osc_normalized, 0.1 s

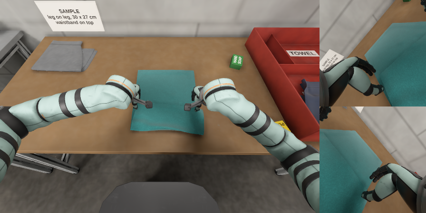R 462 -141 875, -1 0 -100, 100 2 -1, 37, tips 13 14 105, 18 64 105, 3 64 105. L 471 92 876, -1 0 -100, -100 3 1, 37, tips 13 -14 104, 18 -64 105, 3 -64 105. Base. Head 0 49. Camera 142 0 1343, 55 0 -84, 0 -100 0

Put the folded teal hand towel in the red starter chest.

[0.072, 0.006, -0.003, 0.000, 0.000, 0.000, 0.07, 0.000, 0.000, 0.000, 0.000, 0.000, 0.000, 0.000, 0.000, 0.000, 0.072, 0.002, -0.003, 0.000, 0.000, 0.000, 0.07, 0.000, 0.000, 0.000, 0.000, 0.000, 0.000, 0.000, 0.000, 0.000, 0.000, 0.000, 0.000, 0.000, 0.000]
